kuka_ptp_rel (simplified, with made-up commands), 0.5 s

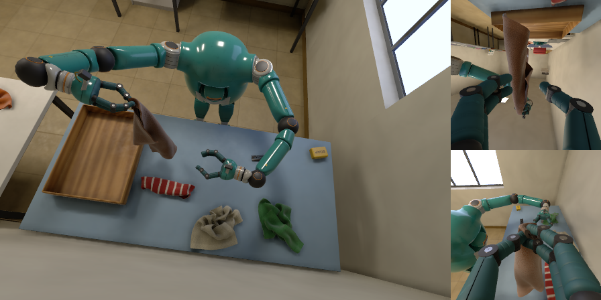R joints 130 73 -63 47 -24 104 -145, 516 -227 547, -6 91 -41, 100 7 1, 0, tips 0 -6 145, 12 9 147, -12 0 143. L joints 103 53 -68 62 -10 71 5, 590 15 298, -21 -97 -13, 98 -22 1, 44, tips 0 31 145, 12 -30 147, -12 -30 147. Torso joints 412. Base. Camera 864 63 1117, -38 5 -92, -12 99 10

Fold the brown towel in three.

L: GRIP(44.3)
